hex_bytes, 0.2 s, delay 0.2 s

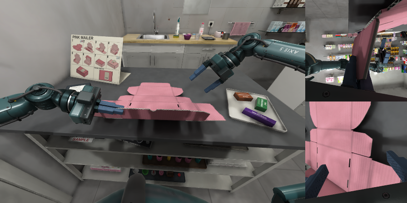R 215 255 440, -63 77 2, 77 63 15, 110. L -106 247 263, 96 29 4, 4 -27 96, 3. Camera 394, 0 63 78, 100 0 0

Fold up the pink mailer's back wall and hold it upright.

81D7F6898A0088173F000800800800800800800FFA
